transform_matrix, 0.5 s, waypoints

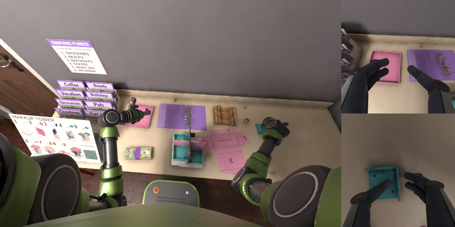R 506 -585 34, 2 -40 -91, -100 -5 0, 27, tips 0 -22 145, 12 21 147, -12 22 146. L 520 199 201, 70 -6 -71, -8 -100 0, 39, tips 0 29 145, 12 -28 147, -12 -28 147. Base. Camera 99 4 906, 50 4 -87, 7 -100 0
right matrix: 0.048 -0.999 0.023 0.506 -0.913 -0.053 -0.404 -0.585 0.404 -0.001 -0.915 0.034; gripper: 0.027; thumb: 0.000 -0.022 0.145; index: 0.012 0.021 0.147; middle: -0.012 0.022 0.146
left matrix: 0.705 -0.085 0.704 0.520 -0.059 -0.996 -0.061 0.199 0.707 0.001 -0.708 0.201; gripper: 0.039; thumb: 0.000 0.029 0.145; index: 0.012 -0.028 0.147; middle: -0.012 -0.028 0.147
base: 0.000 0.000 0.000

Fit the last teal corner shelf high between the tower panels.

right matrix: 0.048 -0.999 0.024 0.507 -0.913 -0.054 -0.404 -0.591 0.405 -0.003 -0.914 0.020; gripper: 0.015; thumb: 0.000 -0.014 0.143; index: 0.012 0.014 0.145; middle: -0.012 0.015 0.145
left matrix: 0.705 -0.085 0.704 0.520 -0.059 -0.996 -0.061 0.199 0.707 0.001 -0.708 0.202; thumb: 0.000 0.028 0.145; index: 0.012 -0.026 0.147; middle: -0.012 -0.026 0.147
